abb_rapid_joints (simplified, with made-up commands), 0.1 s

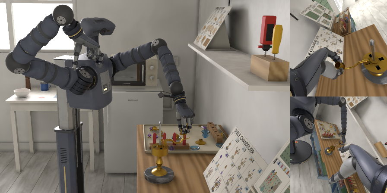R joints 51 125 -17 92 154 -107 -53, 220 -461 607, 0 0 -100, 50 87 0, 96, tips 15 -12 123, 24 106 124, 6 107 125, -10 40 66, -21 39 60. L joints 116 -2 -138 85 110 -12 29, 564 -107 240, -1 -6 -100, -64 77 -4, 19, tips 15 -31 124, 23 -63 125, 6 -66 124, -10 -43 56, -22 -41 51. Torso joints 744. Base. Camera 747 -1639 829, -23 94 -26, 97 24 1
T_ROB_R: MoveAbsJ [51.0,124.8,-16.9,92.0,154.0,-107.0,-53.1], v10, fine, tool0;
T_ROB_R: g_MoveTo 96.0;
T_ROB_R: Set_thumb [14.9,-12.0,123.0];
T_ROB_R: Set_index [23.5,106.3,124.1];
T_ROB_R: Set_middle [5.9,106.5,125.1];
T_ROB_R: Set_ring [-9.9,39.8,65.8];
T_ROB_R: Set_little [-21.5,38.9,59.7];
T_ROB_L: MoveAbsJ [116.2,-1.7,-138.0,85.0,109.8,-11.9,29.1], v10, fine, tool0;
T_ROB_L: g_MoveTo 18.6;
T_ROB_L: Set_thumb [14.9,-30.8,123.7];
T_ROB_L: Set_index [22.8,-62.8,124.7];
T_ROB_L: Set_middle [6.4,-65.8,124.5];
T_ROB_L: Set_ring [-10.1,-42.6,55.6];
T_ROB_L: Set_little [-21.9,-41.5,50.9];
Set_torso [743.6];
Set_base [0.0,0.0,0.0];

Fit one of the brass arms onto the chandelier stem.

T_ROB_R: MoveAbsJ [50.9,124.8,-16.8,91.9,154.0,-107.0,-53.1], v10, fine, tool0;
T_ROB_R: Set_thumb [15.0,-12.0,122.9];
T_ROB_R: Set_index [23.7,105.9,123.9];
T_ROB_R: Set_middle [5.9,106.7,125.1];
T_ROB_R: Set_ring [-10.0,39.8,65.3];
T_ROB_R: Set_little [-20.9,38.9,59.3];
T_ROB_L: MoveAbsJ [115.4,-1.6,-137.7,84.7,108.1,-12.1,30.1], v40, fine, tool0;
T_ROB_L: g_MoveTo 3.1;
T_ROB_L: Set_thumb [17.5,-53.9,115.5];
T_ROB_L: Set_index [21.1,-52.3,121.2];
T_ROB_L: Set_middle [6.0,-53.0,119.5];
T_ROB_L: Set_ring [-10.6,-42.0,56.0];
T_ROB_L: Set_little [-21.5,-41.5,50.9];
